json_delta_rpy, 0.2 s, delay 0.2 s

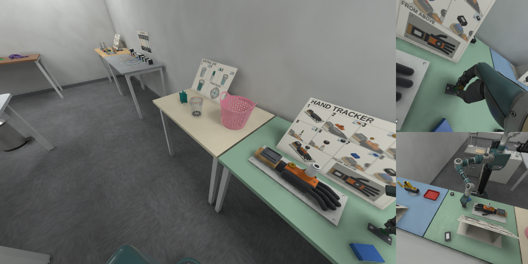R 540 -438 833, 0 1 -100, 81 -58 0, 5, tips 16 36 124, 23 52 124, 7 59 125, -10 40 64, -21 39 58. Base. Camera 125 38 1348, 65 39 -66, 51 -86 0

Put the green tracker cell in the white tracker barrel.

{"arm": {"position": {"x": 0.5, "y": 0.6, "z": 11.0}, "grip": 0.00, "middle": {"middle_x": 0.2, "middle_y": -1.0, "middle_z": -0.4}, "ring": {"ring_x": 0.0, "ring_y": 0.0, "ring_z": -1.6}, "little": {"little_x": 0.3, "little_y": 0.1, "little_z": -1.1}}}
